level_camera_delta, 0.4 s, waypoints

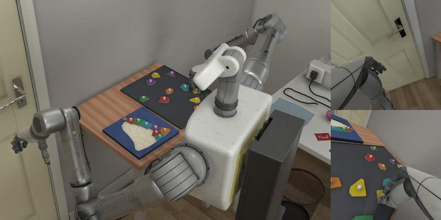R 194 1315 1793, 0 100 0, -94 0 34, 1, tips 16 38 135, 17 63 136, 7 47 79, -11 44 70. L -416 1117 1118, 0 100 0, 86 0 -51, 104, tips 9 10 133, 25 -112 135, 6 -113 135, -11 -113 131. Base. Camera 1341, 2 63 78, 100 -3 0

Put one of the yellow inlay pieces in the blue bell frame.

R480463483501489500499t501503500i501498500m500500498r500500498 L500500500500500500500 B500500500
